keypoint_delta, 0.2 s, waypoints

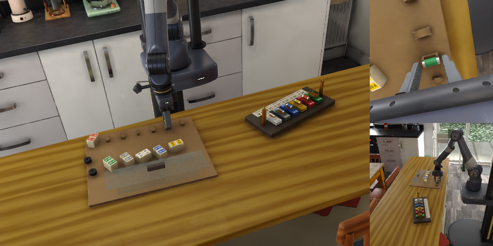R -136 782 1115, 0 100 0, -24 0 97, 43. Base. Camera 823, -5 58 81, 100 9 0

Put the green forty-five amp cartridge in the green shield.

R500500500490501539509501462 B500500500
